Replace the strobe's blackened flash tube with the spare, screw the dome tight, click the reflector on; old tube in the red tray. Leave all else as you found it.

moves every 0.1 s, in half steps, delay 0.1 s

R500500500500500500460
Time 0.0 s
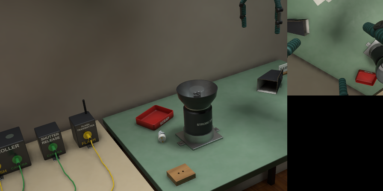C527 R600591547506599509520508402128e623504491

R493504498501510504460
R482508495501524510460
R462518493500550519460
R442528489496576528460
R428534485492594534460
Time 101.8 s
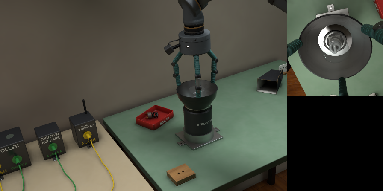C527 R535630521501600500416501554127e573535481

R548396474e546438458
R564402465
R567414460
R557438467
R540462479497500499500
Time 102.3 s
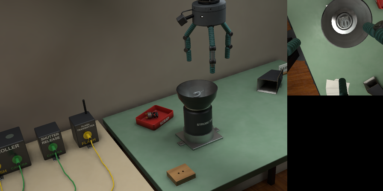C527 R545607515499600501416499554128e585519470

R520484490
hold
hold
hold
hold
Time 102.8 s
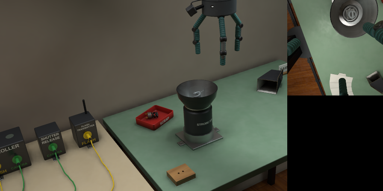C527 R552600511500600500416500554128e590515466

hold
R500500500
hold
hold
hold
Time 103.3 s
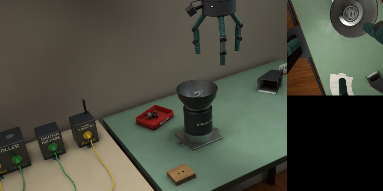C527 R552600511500600500416500554128e589515466

hold
hold
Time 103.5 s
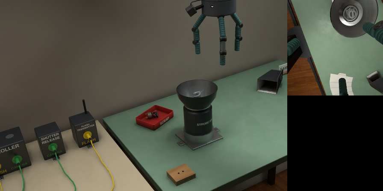C527 R552600511500600500416500554128e589515466

hold
hold
hold
hold
hold
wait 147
done
